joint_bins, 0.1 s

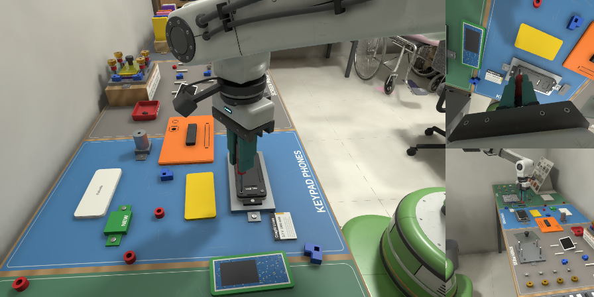R joints -79 83 114 119 -71 -73 102, 635 116 908, 0 0 -100, 57 -82 0, 15. Torso joints 502. Base. Camera 660 476 1208, 1 -79 -61, -100 1 -4

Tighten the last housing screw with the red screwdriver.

129 130 130 128 127 131 148 0 128 128 128 128
